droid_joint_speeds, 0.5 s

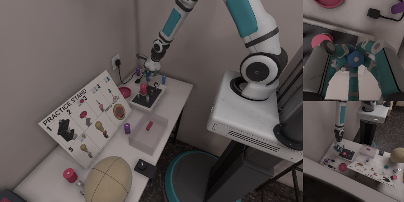R joints 17 37 116 -4 5 115, 587 -166 163, 35 -12 -93, -59 -80 -12, 22, tips 0 -19 147, 20 -6 147, 11 15 146, -11 16 147, -18 -6 146. Torso joints 836. Base. Camera 204 607 772, 30 -65 -70, -90 -44 3

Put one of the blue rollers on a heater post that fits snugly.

[0.00, 0.04, 0.04, -0.14, -0.16, 0.05, 0.96, -0.002, -0.002, 0.003, 0.000, 0.000, 0.000, 0.000, 0.000, 0.000, 0.000, 0.000, 0.000, -0.002, 0.003, 0.001, 0.000, 0.000, 0.000, 0.000]
